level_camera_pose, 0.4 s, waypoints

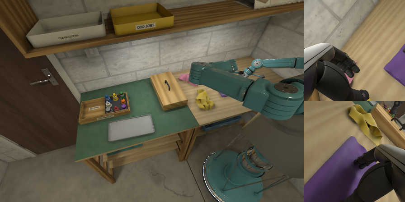R 622 793 813, -1 100 0, -98 -1 -20, 96, tips 15 -10 124, 21 103 125, 4 104 125. L 438 677 783, 0 100 1, 2 1 -100, 39, tips 15 -20 124, 21 -74 126, 4 -74 126. Base. Camera 1609, -4 75 66, 100 6 0
R656698453499600500402499480096t500500500i500500500m500500500 L609669446500600501502501400039t500500500i500500500m500500500 B500500500

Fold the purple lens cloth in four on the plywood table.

R657699453499600500401499485096i500501500
